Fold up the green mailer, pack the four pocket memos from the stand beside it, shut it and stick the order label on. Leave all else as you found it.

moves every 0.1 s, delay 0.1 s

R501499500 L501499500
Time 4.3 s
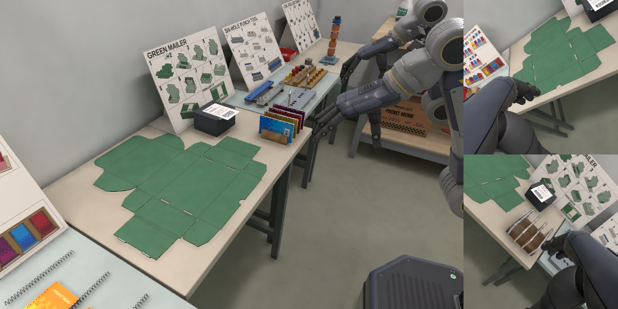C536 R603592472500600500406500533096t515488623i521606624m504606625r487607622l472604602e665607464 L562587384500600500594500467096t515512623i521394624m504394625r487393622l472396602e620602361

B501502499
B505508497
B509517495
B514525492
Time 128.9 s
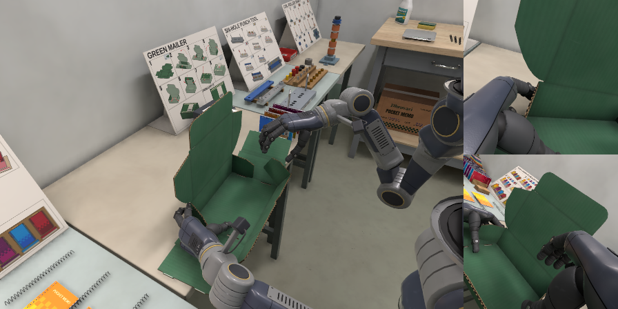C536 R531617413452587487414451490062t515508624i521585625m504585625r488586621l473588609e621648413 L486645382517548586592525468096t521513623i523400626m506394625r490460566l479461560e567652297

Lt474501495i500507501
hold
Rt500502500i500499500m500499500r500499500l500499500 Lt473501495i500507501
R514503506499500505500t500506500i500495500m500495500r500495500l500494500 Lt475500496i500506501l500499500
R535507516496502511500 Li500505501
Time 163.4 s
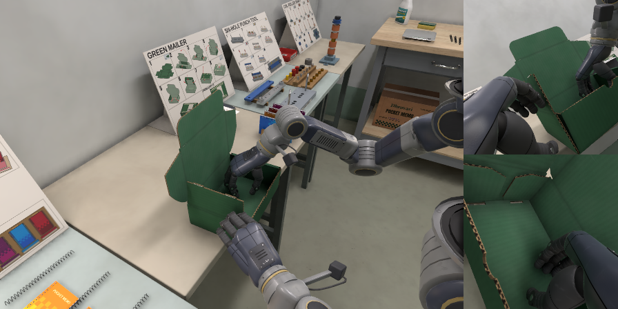C536 R510646407499600501401499486029t515525624i521569625m504569625r487570621l472572609e600634430 L507632358471564571542575449051t515486624i521420625m504421625r488420622l472418609e599644282

L497502521490508502500
L496506520490511503500i501498500
L496511517494513504500
L495513513499514504500
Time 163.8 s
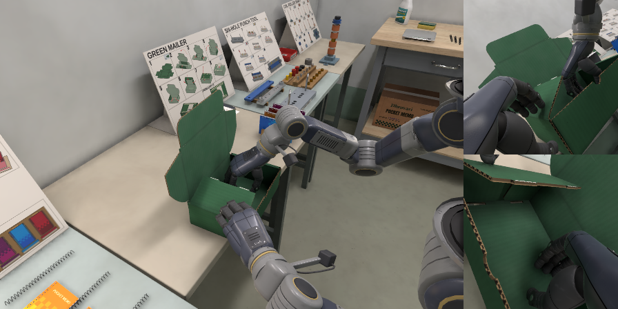C536 R510646407499600501401499486029t515525624i520569625m504569625r487570621l472572609e600634430 L506633365477572566531570435051t515486624i521419625m504421625r488420622l472418609e588649286

L495513509503515504500
L495512507503516502500
L495509506499517500500i500501500
L496507506494518498500t500499500m500501500l500502500
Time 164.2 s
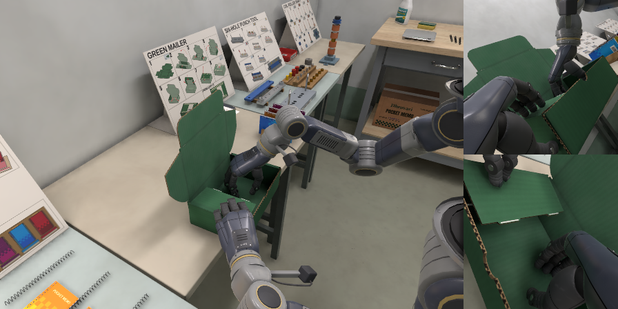C536 R510646407499600501401499486029t515525624i521569625m504569625r487570621l472572609e600634430 L505636369489568573513573433053t515486624i522419625m504418625r488419622l472418609e579651293

L496506506491517498500t500494500i499503500l500504500
L497505507489516498500t501492499i499504500m500502500
L497505507487515498500
L497504508486514499500i500502500r500501500
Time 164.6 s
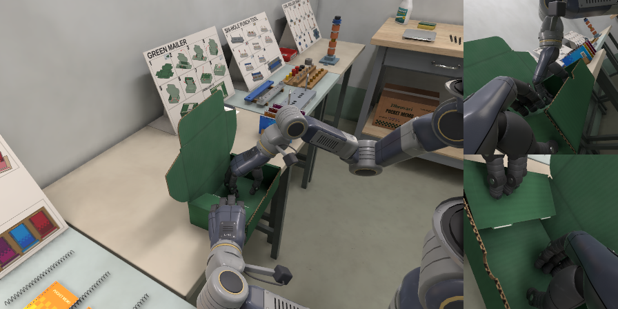C536 R510646407499600501401499486029t515525624i521569625m504569625r487570621l472572609e600634430 L504638371507577564496564423050t516485624i521422625m504418625r488418622l472422609e563652303

L497506509487514501500t499495500i501500500
L497508509488514502500t498497500i500499500m500501500
L497509508488515503500
L496509508489514503500t498498500i500499500m501500500
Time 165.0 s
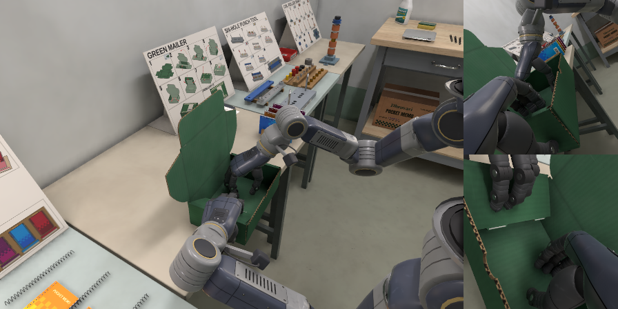C536 R510646407499600501401499486029t515525624i521569625m504569625r487570621l472572609e600634430 L504640373516587546478548415051t516485624i521421625m504419625r488418622l472422609e549649310

L497507505494509502500t498497500
L499504502498503501500t498496500i500501500r500501500
Lt498493499i500503500m499501500
Lt499492499
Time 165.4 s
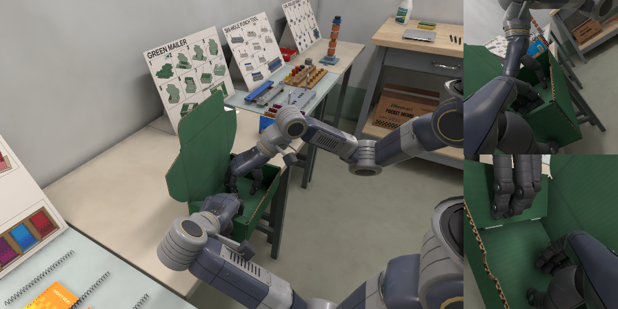C536 R510646407499600501401500486029t515525624i521569625m504569625r487570621l472572609e600634430 L503642374518591537468541415052t515486624i521420625m505418625r488418622l472422609e542646313

L500502501499500500500t499492499i500503500m500502500r500502500
L498503503494502503500
L495503504489503506500
L492504504486503508500r500502500
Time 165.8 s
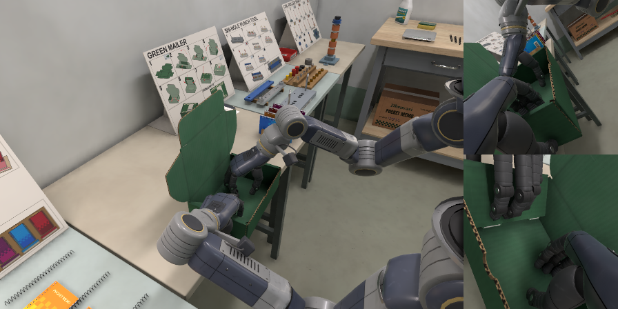C536 R510646407499600501401500486029t515525624i521569625m504569625r487570621l472572609e600634430 L502642374516594531465534413048t515484624i521422625m504419625r488420622l472422609e541645314

L491504503486503508500t499493500i500504500m500502500r500501500l500501500
L492504503486503508500t499495500i500505500m499503500
L492504502486503508500i500505500m499504500r500501500
L492504502485503508500t500496500i500506500m500503500l500501500
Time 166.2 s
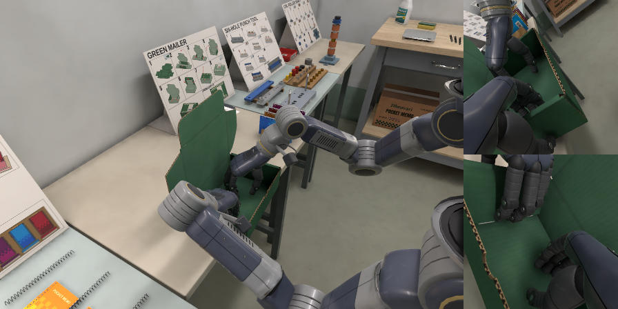C536 R510646407499600500401499486029t515525624i521569625m504569625r487570621l472572609e600634430 L498644375505599509458511410040t515478624i522424625m504422625r488421622l472423609e534641317

L493503502486503507500t501494499m500503499
L496502501492501504500t501494499i499505499m500503499r500501500l500501500
Lt501495499i499505499m500503500l500501500
Lr500501500
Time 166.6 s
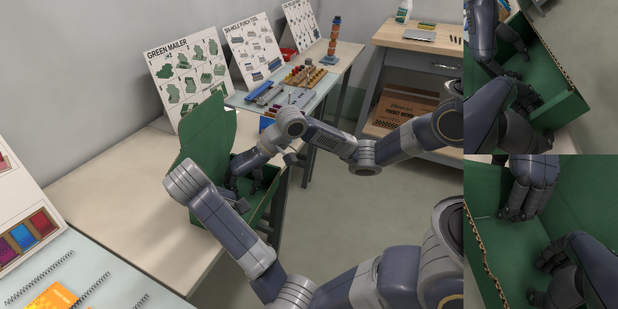C536 R510646407499600500401499486029t515525624i521569625m504569625r487570621l472572609e600634430 L496645375497600494455493411031t515472623i521427625m504425624r488422622l472424609e530638320

Lt500496499i500505499m500502500r500501500l500501500
Lt500494499i500506500m500503500r500502500l500502500
R500500500500500500500 Lt501493499
Lt501492498i499506499m500503499r500502500
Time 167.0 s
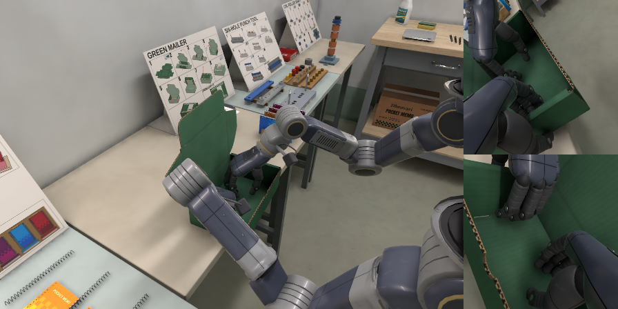C536 R510646407500600500401500486029t515525624i521569625m504569625r487570621l472572609e600634430 L496645375497600494455493411028t515471623i521429625m504428625r488423622l472425609e530638320

Rt500501500 Lt501490497i499508498m500504499r500502500l500501500
Ll500501500
Lr500502500
Rt500499500 Lt500494499i500505499m500502500l500501500
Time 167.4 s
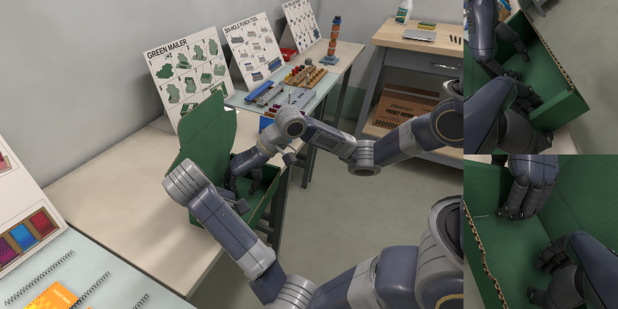C536 R510646407500600500401500486026t515527624i521568625m504569625r487570621l472572609e600635430 L495645375497600494455493411026t515470623i521430625m504429625r488425622l472427609e530638320

R501503499i500501500 Lt500498500i500503500m500501500
R503507498500499500500t500498500 L502500499t500500501i500502500
R504510498 L503500499t500501500m501500500
R503510498 Li500501500
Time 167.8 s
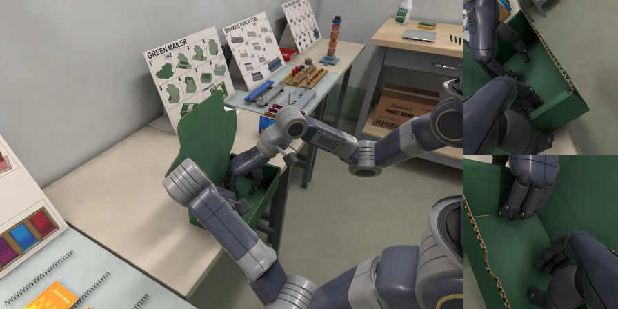C536 R510647407499600500401499485026t515528623i521569625m504569625r487570621l472572609e601635430 L496645375497600494455493411028t514472624i521429625m504429625r488427622l472427609e530638320

Rt500498501i500499500 Lt500501500
Rt501500501i500498500m500499500
Lt500501500
Lt501495499i500504499m500501500r500501500
Rt501499500i501498500 L499500499t502485496i500509498m500504499r500502499l500501500
Rt501498501m500501500 L499500498t503475492i500514496m500507498r500504499l500502500
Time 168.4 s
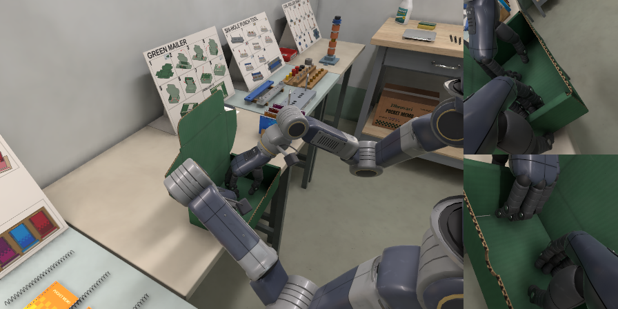C536 R511647407498600500401499485025t515529623i520569625m504568625r487570621l472572609e601635430 L496645375497600494455493411029t514473624i521429625m505429625r488427622l472427609e530638320

Rt501497501i501499500 L499499498t503474491i499515496m500507498
Rt500497501 L500499498i499516496m500508498l500502500
L500499498501501500500i499517496r500502500l500502500
L499498498t503477491i500517495m500509497r500502500
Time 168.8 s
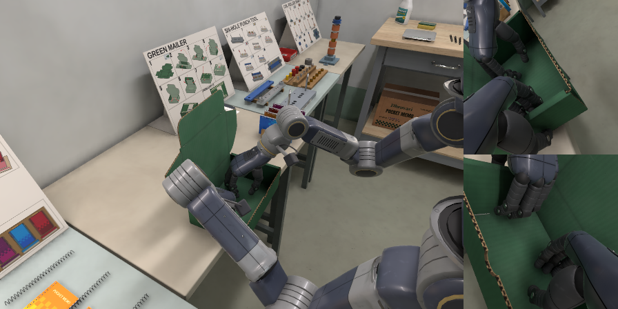C536 R511647407499600500401499485025t515528623i521569625m504569625r487570621l472572609e601635430 L496645374497600494455493411022t515468623i521431625m504430625r488430621l472429609e530638320

Lt503477491i500516495m500508498r500502500
L500498499
Rt501498501 Li499514496m500506499r500502500l500502500
L501497501t502479492i499514496r500502500
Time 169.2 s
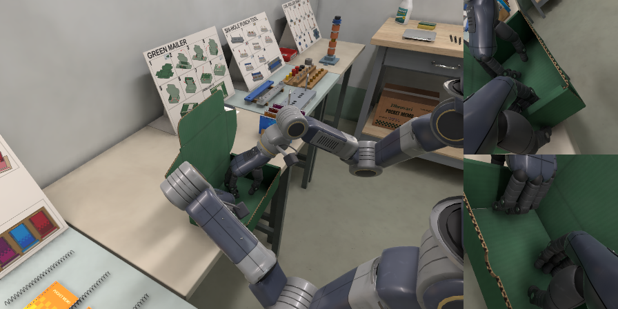C536 R511647407499600500401499485026t514528623i521569625m504569625r487570621l472572609e601635430 L495645373497600495455494411012t515463622i521437624m504436624r488433621l472431609e530638319

Lm500505499
Lt503478491i500513496m500505498r500502500l500501500
L501497502501500500500t503478491i500512496m500505499l500501500
Lr500502500
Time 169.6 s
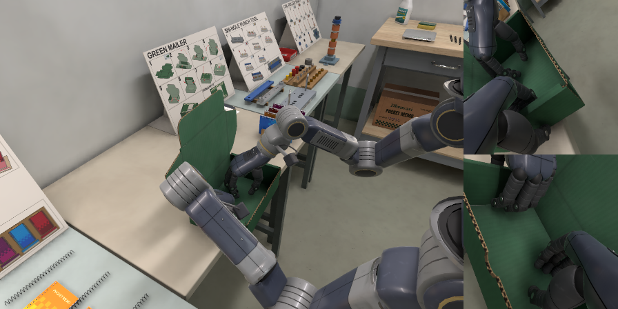C536 R511647407499600501401499485026t514528623i521568625m504569625r487570621l472572609e601635430 L495645373497600495455494411006t515461622i521441624m504439624r488435621l472432609e530638319

Lt502478490i499511496r500502500l500501500
Lt502477490i499512496m500504499l500501500
L501498502r500502500
L501498501501500500500l500501500
L501498501502500499500m500504498r500502500
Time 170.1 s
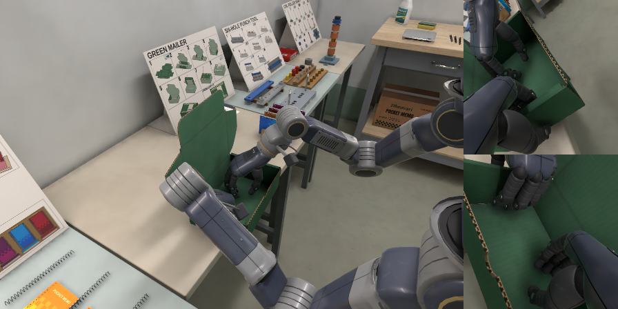C536 R511647407499600501401499485025t514528623i521569625m504569625r487570621l472572609e601635430 L495645373497600495455495411004t515461623i521442625m504441624r488438621l472434609e530638319

Ll500501500
Lr500502500l500501500
hold
hold
Lr500502500l500501500
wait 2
L501499502t501487495i500507498m500502499
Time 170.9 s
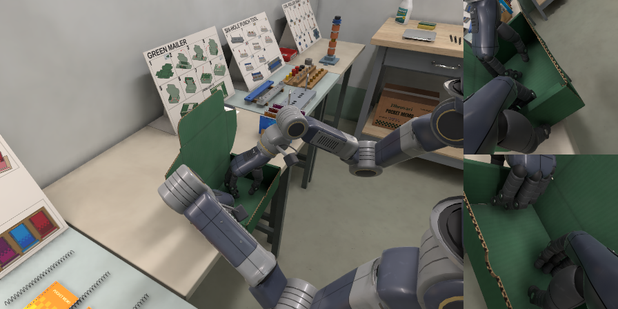C536 R511647407499600500401499485025t514528623i521569625m504569625r487570621l472572609e601635430 L495645373499600497455497411004t515461623i521442625m504441624r488441621l473436609e530638319

L501500502t500499500i500501500m500501500r500500499
L501501502t500501500i500499500m500499500r500498500l500498500
Rt501497501 L501502502t500502500i500497500m500497500r500496500l500496500
L500503502t500502499i500496500m500495500r500495500l500495500
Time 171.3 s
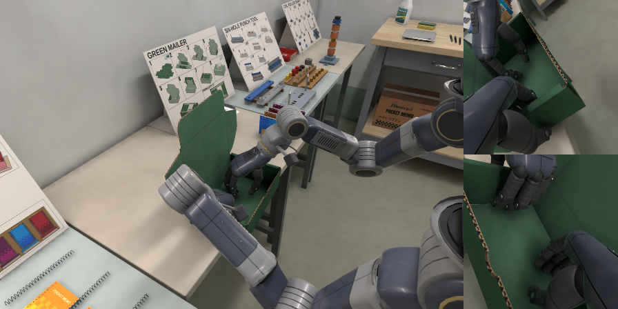C536 R511647407499600500401499485025t514529623i521569625m504569625r487570621l472572609e601635430 L495645373498600497455497411008t514464624i521441625m504440624r488440621l473435609e530638319

L500500501t500506500i500494500m500494500r500494500l500494500
L500480501t500508500i500495500m500496501l500498500e486492497
L500459501t500508501i500496500m500497501r500497501e469481489
L500457498t501504501e465478484
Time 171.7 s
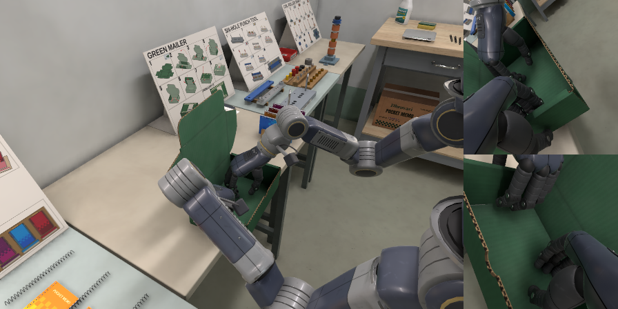C536 R511647407499600500401499485025t514528623i521569625m504569625r487570621l472572609e601635430 L495640374498600497455497411022t514471624i521435625m504434625r488433621l473430609e528637318

L500466495e471480484
L496478494e479484486
L492489494e486488487
L491500494e492494489
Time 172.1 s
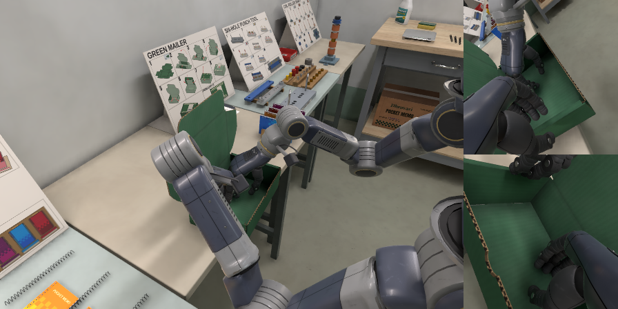C536 R511647407499600500401499485025t514528623i521569625m504569625r487570621l472572609e601635430 L494627372498600497455496411025t515473624i521433625m504433625r488432622l473430609e515628312

L493506495e497499490
L497510498e500502491
L499513500e502504492
L500514499e503504492
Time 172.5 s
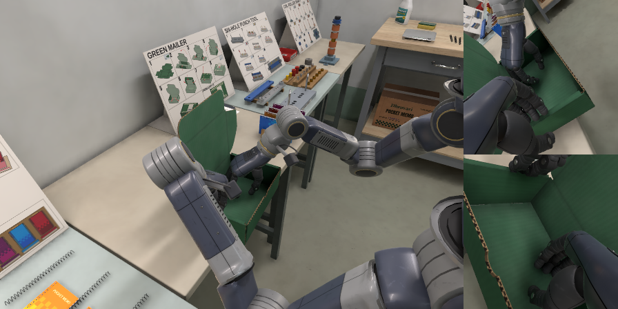C536 R511647407499600500401499485025t514528623i521569625m504569625r487570621l472572609e601635430 L492629370498600498455497411024t515473624i521434625m504434624r488432622l473430609e513627307

L500518498i500498501m500497502e504505492
L499518498i500497502m500496503e504506494
hold
Li500495503m500494504
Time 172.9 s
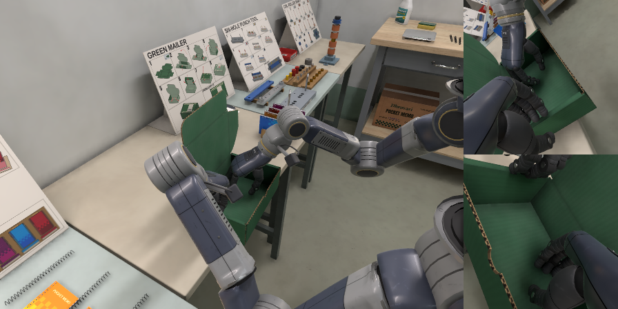C536 R511647407498600500401498485025t514529623i521570625m504569625r487570621l472572609e601635430 L492630371498600500455499411022t515473624i521436624m504437622r488432622l473430609e513628305

Li500494503m500493505
L498515497t500505500i500488503m500487505r500496500l500496500
L498508497t500510500i500480502m500479505r500490500l500490500e498498496
L499499498i500478501m500477504l500491500e492492492
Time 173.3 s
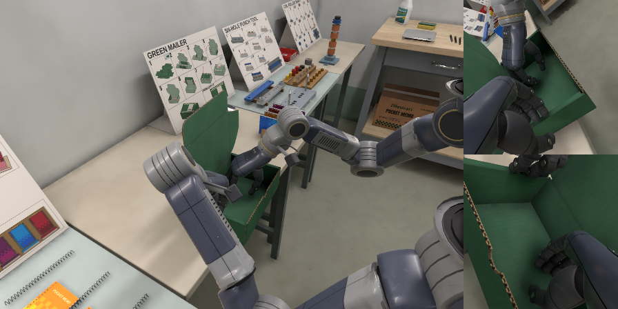C536 R511647407498600500401498485025t514529623i521570625m504569625r487570621l472572609e601635430 L492629371498600500455499411027t515476624i521434625m504434624r488430622l473428609e513627305

L500493498498497498500i500481500m500478503e491491490
L500488496501493495500i500500499m500492500e492491488
Rt501499500i500499500 L499485493503490492500i500507499m500506498e494492483
R502510499500499499500 L498488491504488490500i500508500m500509499e496494479
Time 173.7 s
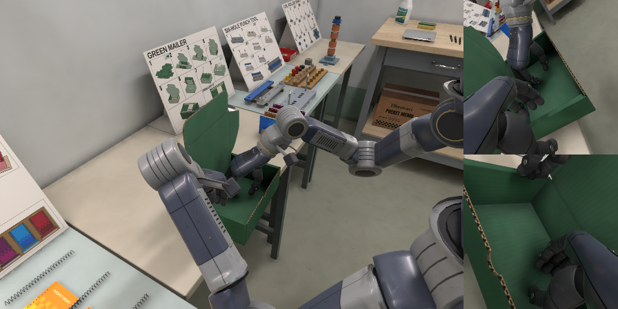C536 R511647407499600500401499485026t514528623i521568625m504569625r487570621l472572609e601635430 L491626369504600499461501408053t515483624i521416626m504414627r488422622l473421609e510624300

L498490491504487489500m500507499e499497479
Rt501501500m500499500 L497491491504486488500i500502500e503502486
Rt501502500i500498500 L497491491504486488500e506506491
L497492492504486488500
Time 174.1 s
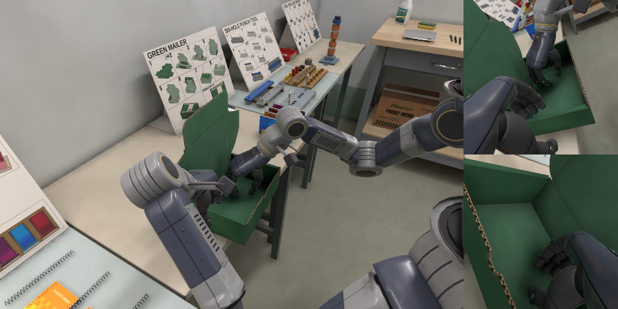C536 R510647407499600500401499485026t514528623i521568625m504568625r487570621l472572609e601635430 L491621365521598508482511402046t515484624i521422626m504422625r488422622l473421609e509623292

L496493492505487489500
R502510499 L495494492505487489500
L495493492504486489500
L496494492504486488500
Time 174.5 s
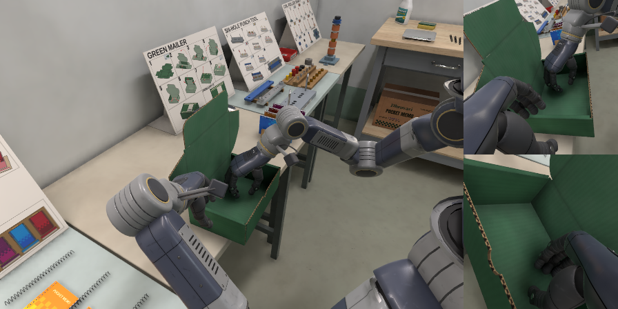C536 R510647407498600500401498485025t514528623i521568625m504568625r487570621l472572609e601635430 L489618362534592520505519402046t515484624i521423625m504422625r488422622l473421609e513627289

Rt501501501 L495494492504487488500
L494495493504487489500
L493495493504486489500
Ri500498500 L493496492504486489500
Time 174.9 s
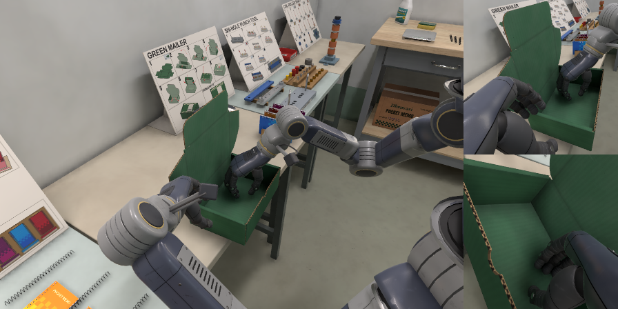C536 R511647407499600500401499485025t514528623i521569625m504568625r487570621l472572609e601635430 L487615359544583534529522407046t515484624i521423625m504422625r488422622l473421609e516630287

Rt501499500i500499500m500501500 L493496493504487489500
L493497493504487489500
Rt501498500 L493497494504486488500
Rt501499501 L493497494504486488500
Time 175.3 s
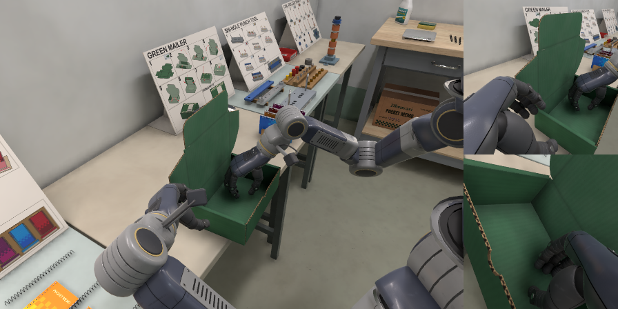C536 R510647407499600500401499485026t514528623i521568625m504568625r487570621l472572609e601635430 L484613357549572548551521417046t515484624i521423625m504422625r488422622l473421609e521634286

Rt501501500i500499500 L492497494504487489500
Rt501502500i500498500m500499500 L491498494504487489500
L491499494504486489500
L491499495504486489500
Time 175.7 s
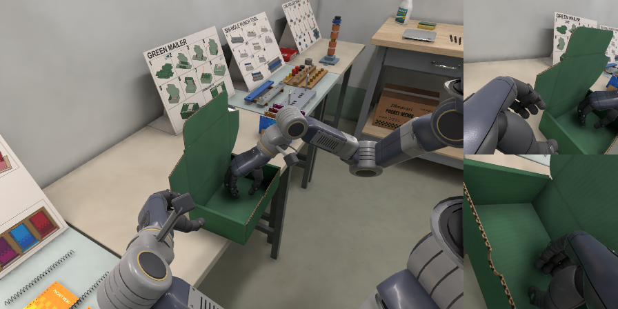C536 R510647407499600500401499485025t514528623i521568625m504568625r487570621l472572609e601635430 L480611354550560563570514430046t515484624i521423625m504422625r488422622l473421609e525637286

L489500498504489491500
L484502502503492493500
L473507511502494495500
Ri500498500 L463511520501496497500
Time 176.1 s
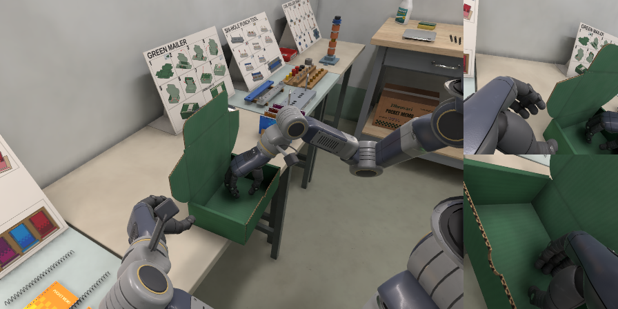C536 R511647407498600500401498485025t514528623i520568625m504568625r487570621l472572609e601635430 L473611355546550573582508443046t515484624i521423625m504423625r488422622l473421609e528639286

Rt501501501 L461512526501496497500
Rm500501500 L465511529501495497500
Ri500499500 L476510530501495497500
Rt501500500 L489509531501495497500
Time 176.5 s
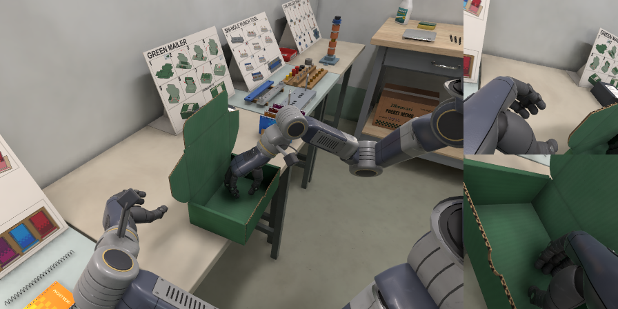C536 R511647407499600500401499485025t514528623i520568625m504568625r487570621l472572609e601635430 L458616366544547577585504448046t515484624i521423625m504423625r488422622l473421609e521635291

Rt501499500 L504508532502494496500
Ri501499500 L514508532502495496500
L512505521501497498500
Rt501502500i500498500 L505501507
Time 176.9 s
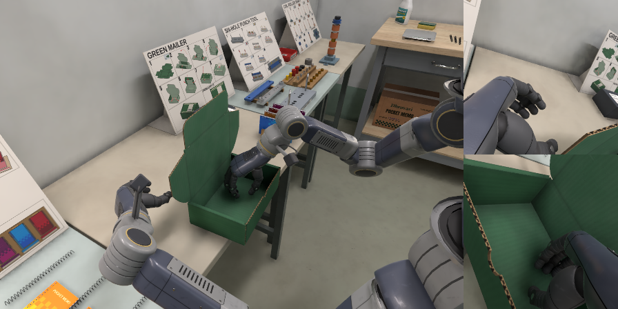C536 R510647407499600500401499485026t514528623i521568625m504568625r487570621l472572609e601635430 L460619380542542580589500454046t515484624i521423625m504423625r488422622l473421609e522636296

Ri500498500m500499500
hold
L501500499
L508500495500502500500
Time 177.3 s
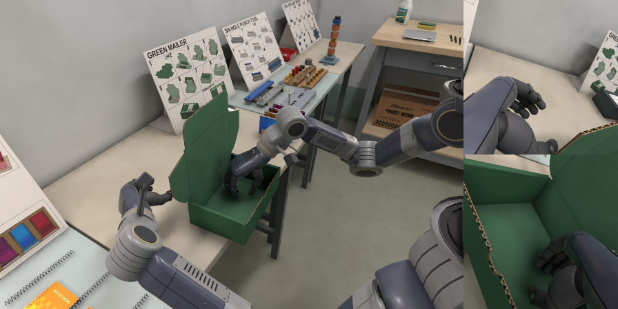C536 R510647407499600500401499485025t514528623i521568625m504568625r487570621l472572609e601635430 L460619380541542581589500455046t515484624i521423625m504423625r488422622l473421609e523637297

L516500490500504500500
L521501490500507500500
L523501495500510500500t500501500
L523501501500512500500t500502500
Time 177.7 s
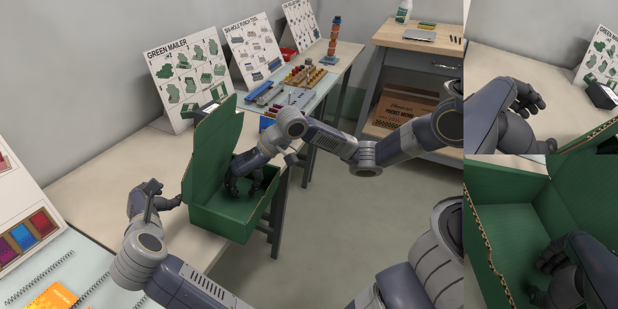C536 R510647407499600500401499485025t514528623i521568625m504567625r487570621l472572609e601635430 L467620376547542578585500448044t515482624i521423625m504423625r488422622l473421609e526639295

L522500504500512500500t500504500
L515500504t501506500
Rt501501500m500501500 Lt502507501
Ri500499500 Lt503508501
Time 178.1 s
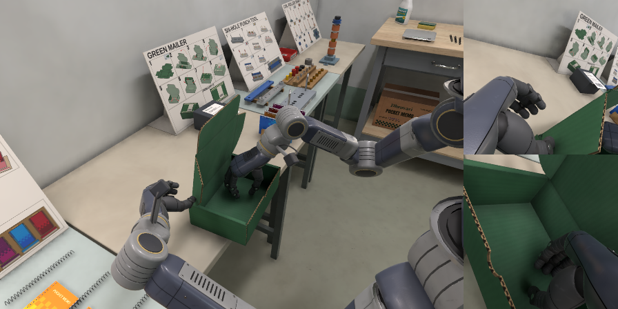C536 R511647407499600500401499484025t514527623i521568625m504567625r487570621l472572609e601635430 L474620377556542571578501438042t513479623i521423625m504423625r488422622l473421609e526639295

Lt503509501
hold
Rt501503500 Lt503508501
Rt501504500i500498500m500499500
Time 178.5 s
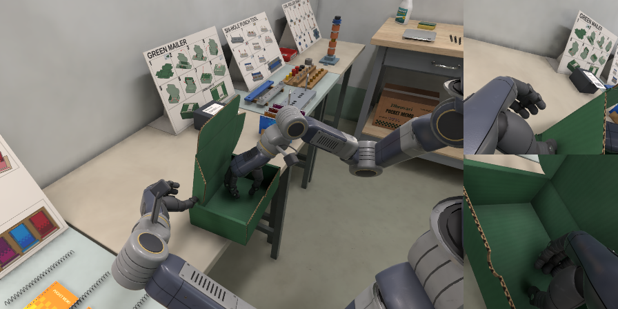C536 R510647407499600500401499484026t514527623i521568624m504568625r487570621l472572609e601635430 L474620377556542571578500438046t515483624i521423625m504423625r488422622l473421609e526639295

hold
hold
hold
Rt501502500 L508498504500503500500
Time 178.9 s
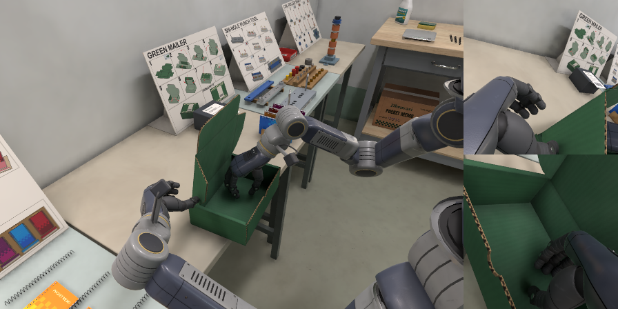C536 R511647407499600500401499485025t514528623i521568625m504567625r487570621l472572609e601635430 L474620377556542571578500438048t515485625i521423625m504423625r488422622l473421609e526639295

Ri500498500m500501500 L514496507499505500500
L515494511499507500500t501503500
Rt501501500i500499500 L513492515500509500500t501502500
L510491519500508500500t501500500e487490505
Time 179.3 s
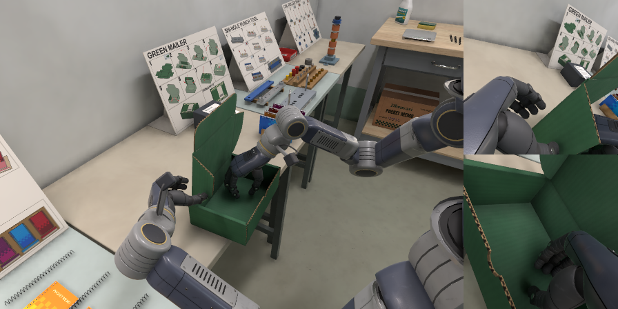C536 R511647407499600500401499485025t514528623i521568625m504568625r487570621l472572609e601635430 L480618380562543565572500431050t515488625i521423625m504423625r488422622l473421609e525639296

L507491518500506500500
Rt501502500 L504494511t502498500
Ri500498500 Lt502497500
L501500501500500500500t502496500
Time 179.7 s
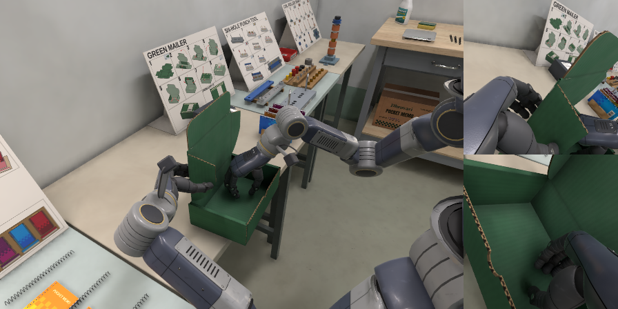C536 R511647407499600500401499484026t514527623i521568625m504568625r487570621l472572609e601635430 L482615385567543560567500426050t514488625i521423625m504423625r488422622l473421609e521635298

Lt502496500
L500500501500499500500t502499500i500504500m500504500r500504500l500505500
L501500502500495500500t501500500i500505500m500505500r500505500l500506500
L501500503500490500500i500505500m500505500r500505500l500506500
